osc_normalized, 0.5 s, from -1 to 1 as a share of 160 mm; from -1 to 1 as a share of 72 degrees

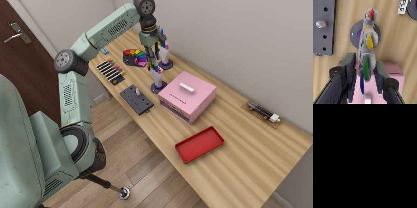R 703 233 1000, 0 0 -100, 99 16 0, 26. Base. Camera 360 -337 1495, 28 55 -79, 78 -61 -15

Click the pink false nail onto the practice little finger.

[-0.032, 0.006, 0.478, 0.002, 0.008, 0.097, 0.57, 0.000, 0.000, 0.000]
